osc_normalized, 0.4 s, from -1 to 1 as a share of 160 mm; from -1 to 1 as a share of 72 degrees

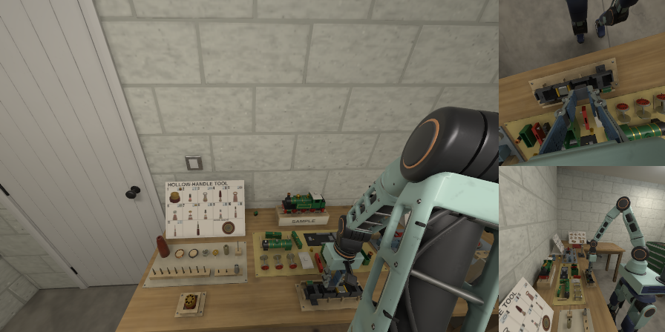R 337 -179 95, 1 -1 -100, -1 100 -1, 26. Base. Camera 11 132 759, 88 -3 -48, -3 -100 0

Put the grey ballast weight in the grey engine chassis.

[0.001, 0.000, -0.013, 0.002, 0.000, 0.000, 0.78, 0.000, 0.000, 0.000]
